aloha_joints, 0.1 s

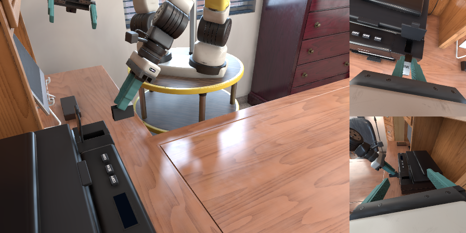R joints 21 -11 -7 132 73 48 49, 524 -195 1210, 74 51 -43, 64 -72 27, 110. L joints -4 23 3 114 44 20 101, 650 11 1021, 44 -44 -78, -70 -71 0, 21. Camera 1214 377 1373, -80 -29 -52, -33 94 -3
[-0.072, 0.396, 0.047, 1.982, 0.774, 0.348, 1.756, 0.19, 0.360, -0.201, -0.118, 2.295, 1.270, 0.841, 0.860, 1.00]

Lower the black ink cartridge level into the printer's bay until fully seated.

[-0.077, 0.407, 0.049, 1.968, 0.777, 0.345, 1.759, 0.00, 0.360, -0.200, -0.118, 2.295, 1.271, 0.841, 0.860, 1.00]
